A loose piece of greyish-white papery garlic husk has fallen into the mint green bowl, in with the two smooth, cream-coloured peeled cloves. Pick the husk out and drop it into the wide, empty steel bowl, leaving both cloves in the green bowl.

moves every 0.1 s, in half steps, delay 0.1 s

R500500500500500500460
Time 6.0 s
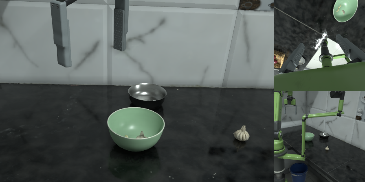C527 R483539357500600500567500574104

R505508509500498500460
R512520522500494500460
R525540545500490500500
R536558565500486500460
R543572578500484500460
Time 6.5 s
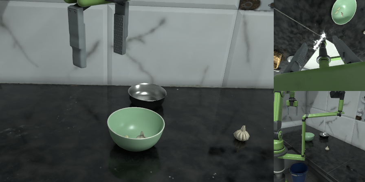C527 R487546365500600500562500578067

R546576582500482500473
R545580579500482500500
R543584578502480501500
R541588573503480499500
R541590573503482499500
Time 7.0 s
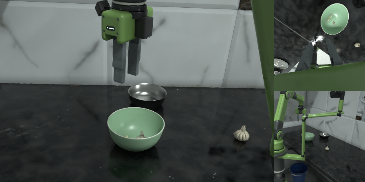C527 R497566384500600500549501587040

R539594568501482498500
R536598565500482500500
R531596556500482500500
R526592547502484501500
R519574534502486501500
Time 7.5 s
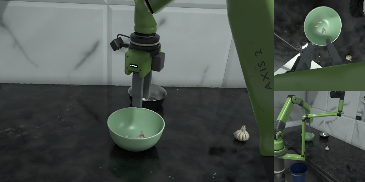C527 R506589399500600499536501593040

R512554522502490501500
R506530511
R502514505
hold
hold
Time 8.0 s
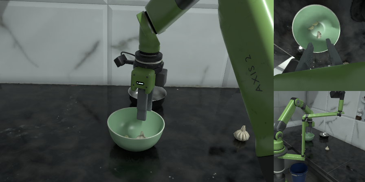C527 R507597402500600500532500595040

hold
R499516497500500500490
R500534496
R500554496500502500500
R499560497
R498560499500502500500
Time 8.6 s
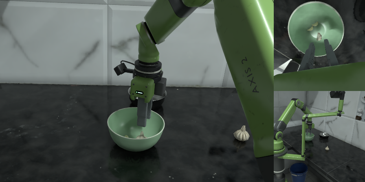C527 R507604402500600500532500595030

R500554500
R500544500
R500536500500500500492
R500528500
R500518500
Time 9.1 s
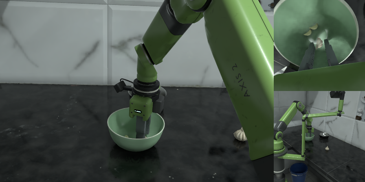C527 R507615402500600500533500594029

R500510500
hold
hold
R500498500500500500486
hold
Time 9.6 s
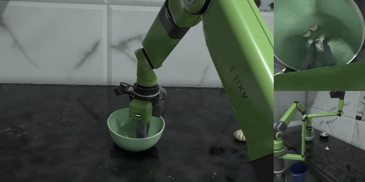C527 R507617401500600500533500594014

hold
hold
hold
hold
R499486502504500500500
R500468506508500501500
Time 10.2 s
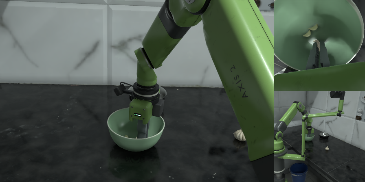C527 R507617402500600500533500594007

R500440515516500504500
R501418529522500505500
R502408553526500504500
R504412580528500505500
R506438606530500506500
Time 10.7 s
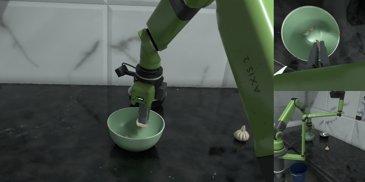C527 R507600409497599516533486593007

R508466622532500507500
R507502629532500507500
R508520627532500507500
R507526629532500507500
R509520629532500507500
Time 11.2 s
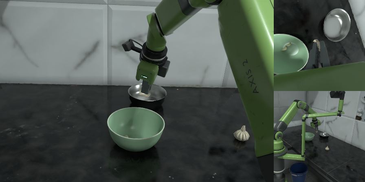C527 R509596438491591540534465587007

R508530618527500507500
R507546598522500505500
R505560567514500503500
R503560540
R501552518
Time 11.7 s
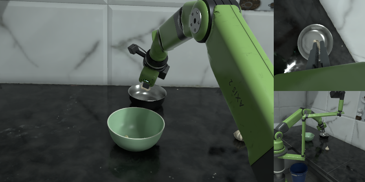C527 R510604461488583555536452580007

R500538506
R499520502
hold
hold
hold
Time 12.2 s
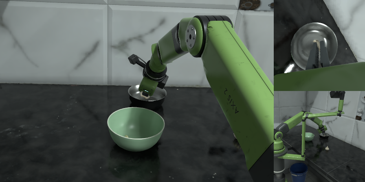C527 R510612463488582556536451580007

R500500500500500500533
hold
hold
hold
hold
hold
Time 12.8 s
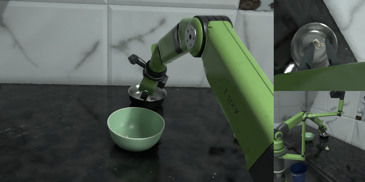C527 R510612463488582556536451580040

R502492496
R502476490
R504452480
R506426470
R508412460
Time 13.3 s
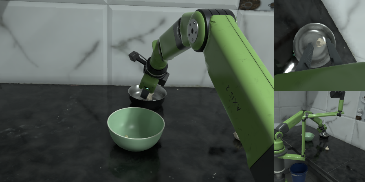C527 R511608461488582556536451579040

R510412454
R509430458
R507450468
R504472480
hold
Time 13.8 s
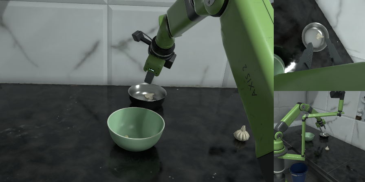C527 R513589451487582556536451579040

hold
hold
hold
hold
hold
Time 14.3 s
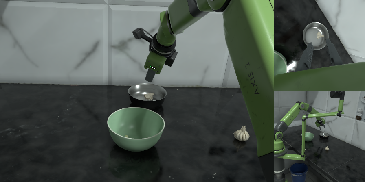C527 R513588451488582556536451580040

hold
hold
hold
hold
hold
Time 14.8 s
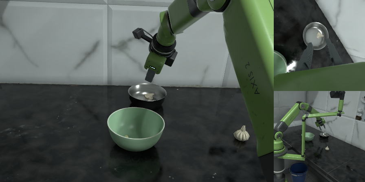C527 R513588451488582556536451580040

done
